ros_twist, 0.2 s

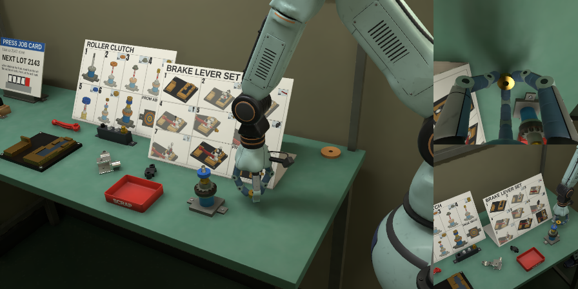R 399 59 33, 0 0 -100, 31 95 0, 24, tips 0 -20 146, 17 10 146, -17 10 146. Base. Camera -124 800 714, 56 -65 -50, -78 -62 -7

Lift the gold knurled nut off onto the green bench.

twist: {linear: {x: -0.002, y: 0.002, z: -0.047}, angular: {x: 0.00, y: 0.02, z: -0.11}}
gripper: {position: 0.009}
thumb: {thumb_x: 0.000, thumb_y: 0.000, thumb_z: 0.000}
index: {index_x: 0.000, index_y: 0.000, index_z: 0.000}
middle: {middle_x: 0.000, middle_y: 0.000, middle_z: 0.000}
cmd_vel: {linear: {x: 0.000, y: 0.000}, angular: {z: 0.00}}
